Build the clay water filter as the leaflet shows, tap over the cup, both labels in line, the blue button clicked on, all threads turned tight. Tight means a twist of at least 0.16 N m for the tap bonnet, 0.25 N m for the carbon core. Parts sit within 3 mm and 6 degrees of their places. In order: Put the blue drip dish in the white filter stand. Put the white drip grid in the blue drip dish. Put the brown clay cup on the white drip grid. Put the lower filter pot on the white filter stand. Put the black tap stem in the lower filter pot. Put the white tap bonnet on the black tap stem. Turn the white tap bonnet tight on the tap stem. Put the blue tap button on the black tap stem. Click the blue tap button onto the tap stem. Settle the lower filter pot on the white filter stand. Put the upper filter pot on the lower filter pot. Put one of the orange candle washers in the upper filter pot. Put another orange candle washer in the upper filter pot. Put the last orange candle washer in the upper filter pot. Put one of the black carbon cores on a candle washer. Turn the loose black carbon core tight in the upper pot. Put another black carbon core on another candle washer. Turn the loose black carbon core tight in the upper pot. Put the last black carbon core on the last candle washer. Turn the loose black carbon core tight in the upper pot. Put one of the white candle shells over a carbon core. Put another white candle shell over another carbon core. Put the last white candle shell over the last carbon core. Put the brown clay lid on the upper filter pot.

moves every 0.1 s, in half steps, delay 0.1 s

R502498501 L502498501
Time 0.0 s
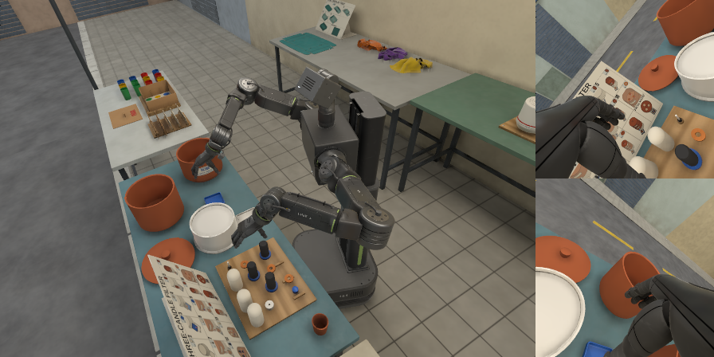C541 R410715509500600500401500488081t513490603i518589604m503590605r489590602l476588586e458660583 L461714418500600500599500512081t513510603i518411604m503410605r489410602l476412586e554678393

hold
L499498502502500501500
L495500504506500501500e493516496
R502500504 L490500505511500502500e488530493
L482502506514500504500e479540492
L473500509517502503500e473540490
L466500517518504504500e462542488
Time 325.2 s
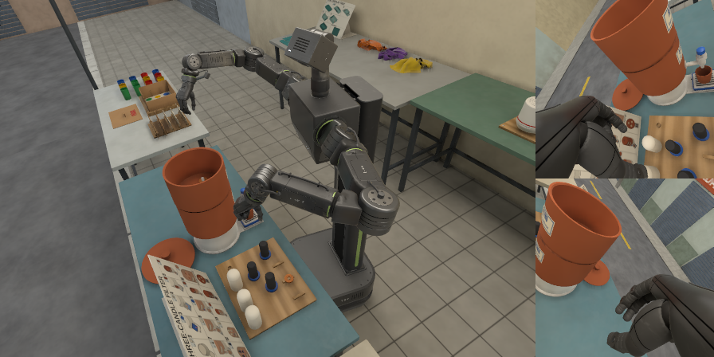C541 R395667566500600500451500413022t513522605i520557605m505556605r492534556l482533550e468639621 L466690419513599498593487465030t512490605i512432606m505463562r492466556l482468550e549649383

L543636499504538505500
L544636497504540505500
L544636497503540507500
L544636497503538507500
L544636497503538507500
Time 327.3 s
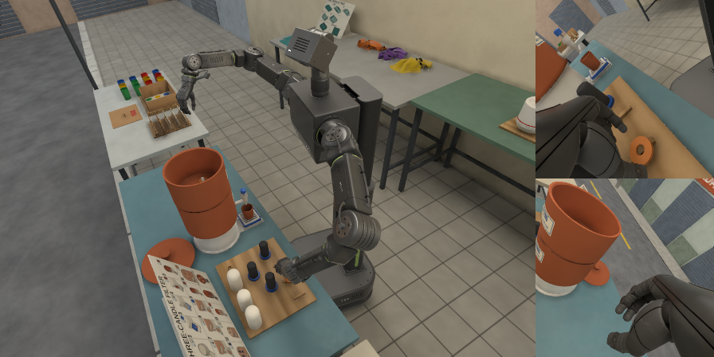C541 R394667566500600500451500413022t513522605i520557605m505556605r492534556l482533550e468639621 L489772417500600500541500409030t512490605i512432606m505463562r492466556l482468550e539668384

L499532502500512500500
L502526501
L502520501
hold
hold
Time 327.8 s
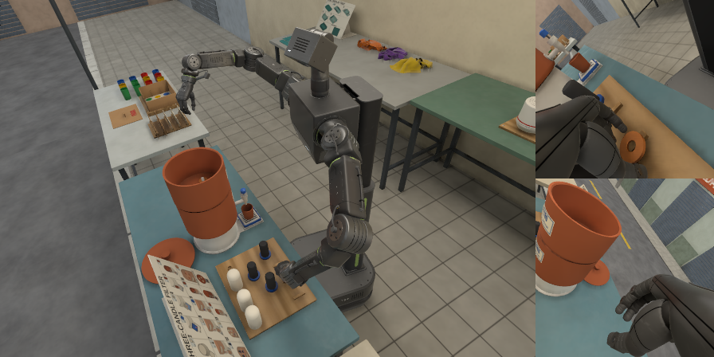C541 R394668566500600500451500413022t513522605i520557605m505556605r492534556l482533550e468639621 L489778417500600500534500406030t512490605i512432606m505463562r492466556l482468550e535673385

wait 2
Lt500495500i500505500
Lt500489500i500510500
Lt500496499i500504499
Lt500492499i501508499m500500498r500500498l501499498
Lt500498499i500505499m500500501r499500500l501500500
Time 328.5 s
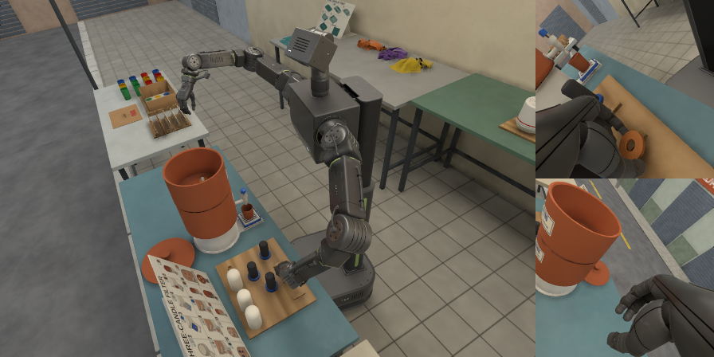C541 R394668566500600500451500413022t513522605i520557605m505556605r492534556l482533550e468639621 L489778417500600500534500406021t512484605i512438606m505463562r492466556l482468550e535673385

Lt501495499i501507499m500500499r500500498l500500499
Lm500500498l500500499
Lr500500498l500500498
Lt500495500m500500497r500500498
hold
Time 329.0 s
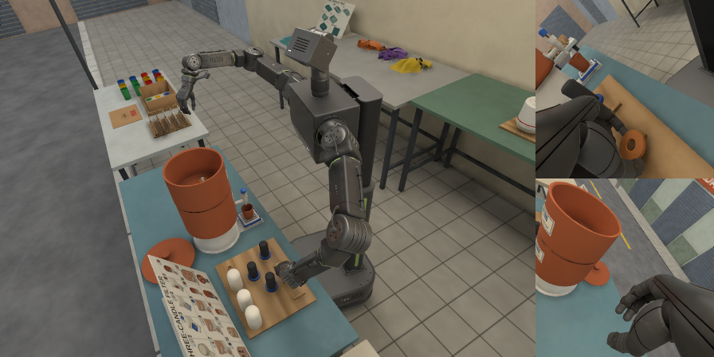C541 R394668566500600500451500413022t513522605i520557605m505556605r492534556l482533550e468639621 L489778417500600500534500406020t513484604i513440605m505463560r492466553l482467548e535673385

Li500505500r500499498l500499499
hold
L503494499
L503460499
L503420499
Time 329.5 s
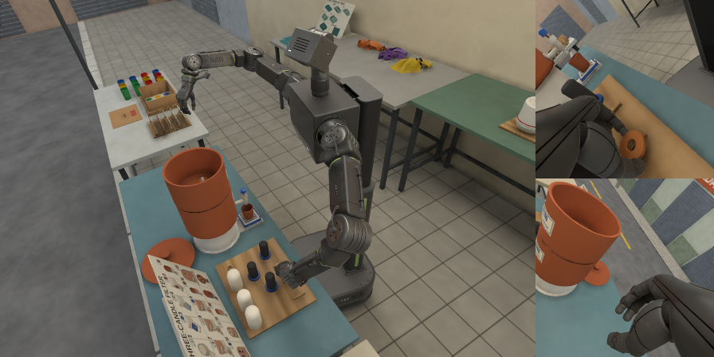C541 R394668566500600500451500413022t513522605i520557605m505556605r492534556l482533550e468639621 L489778417500600500534500406020t513484605i512440606m505463558r492466551l482466547e535673385

L502384501
L502370501
L502364501
L502362501
L499362502t500492499i501508499m500500499l500500499
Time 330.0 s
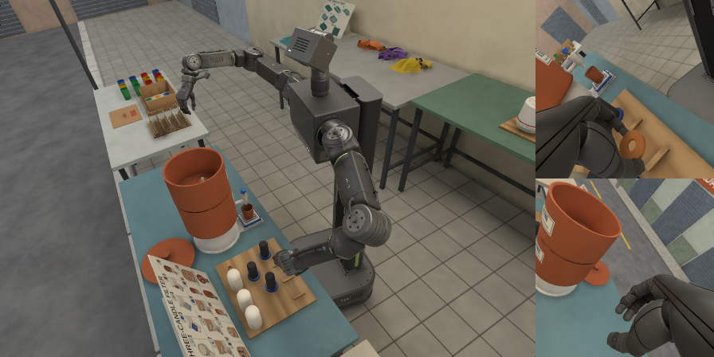C541 R395668566500600500451500413022t513522605i520557605m505556605r492534556l482533550e468639621 L489756417500600499534500406020t513484605i512440606m505463558r492466551l482466547e547662383

L497362505i501509498r500499499
L488364511t500491498m500500498r500499498l500500498
L478368520499500497500
L465374533498500496500
L452382543t501492499
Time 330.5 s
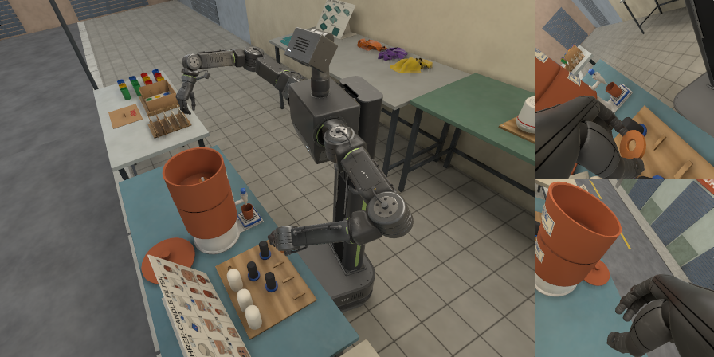C541 R395667566500600500451500413022t513522605i520557605m505556605r492534556l482533550e467639621 L487728419500600499534499406019t512483604i512440605m505463556r492465549l482466545e560656385

L438390553496502495500
Re498502499 L429398562496502495500e410484486
L423406567496502495500e393478490
L419412570496502495500e383468495
L418416571494500494500e375462504
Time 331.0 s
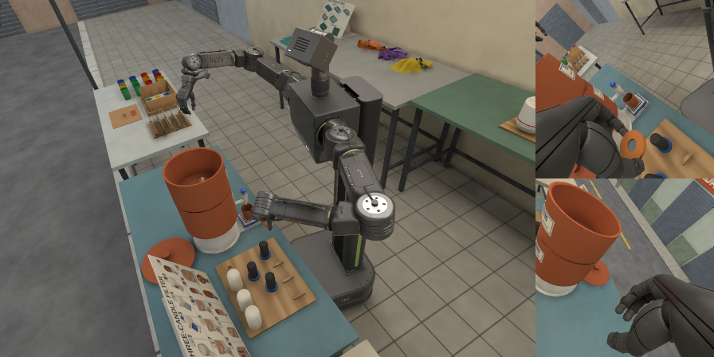C541 R394667566500600500451500413022t513522605i520557605m505556605r492534556l482533550e467640621 L474705429503600496533495406019t513483605i512441605m505463556r492465549l482466544e547654382

L418418571494500494500e374458513
L419418572496500495500e376452524
L419418572496502495500
L419416572495502497500
L418416571495502497500
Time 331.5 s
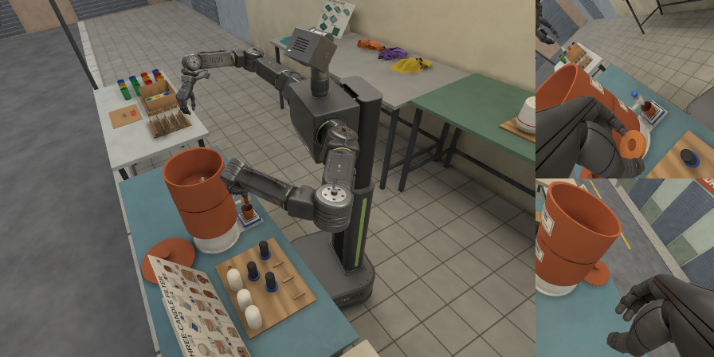C541 R394668566500600500451500413022t513522605i520557605m505556605r492534556l482533550e467640621 L457688444508599492532490406019t513483605i512441605m505463556r492465549l482466544e521645385

L418418571495502497500e389444565
L418418571496502495500e400432574
L419418572494500494500e408420587
L418420571493500496500e414424597
L416436575493500496500e418430609
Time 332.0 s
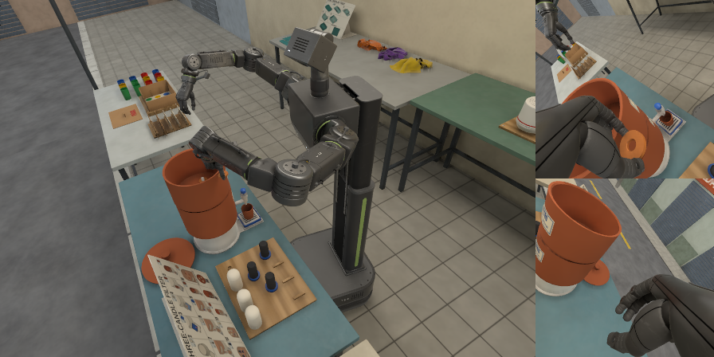C541 R394668566500600500451500413022t513522605i520557605m505556605r492534556l482533550e468640621 L439670459513598488530485406019t513483605i512441605m505463556r492465549l482466544e498631399

L413460575495502497500e419450615
L425512564495502497500e429484595
L443566547e442520563
L468610525e461544525
L487628506
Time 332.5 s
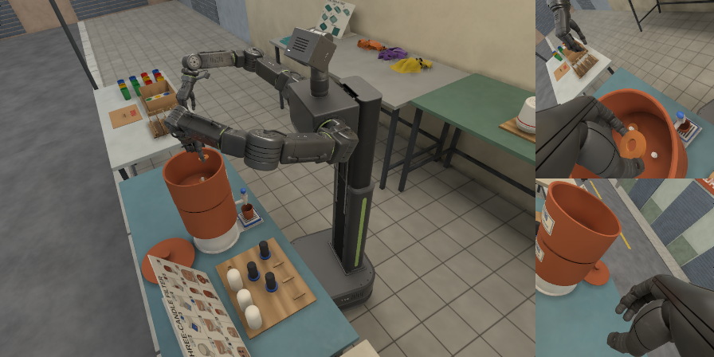C541 R394668567500600500451500413022t513522605i520557605m505556605r492534556l482533550e468640621 L422666474516597484529479406019t513483605i512441605m505463556r492465549l482466544e482623420

L499626497
L502612497
L503588499
L504562500
L506536499
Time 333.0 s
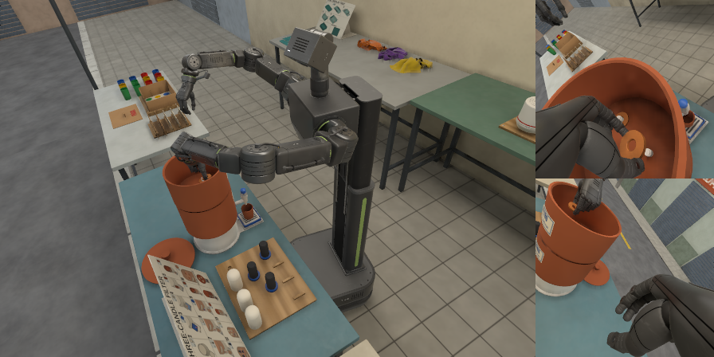C541 R394668566500600500451500413022t513522605i520557605m505556605r492534556l482533550e468640621 L420690475516597483529479407019t513483605i512441605m505463556r492465549l482466544e478634419

L504516498
hold
hold
hold
hold
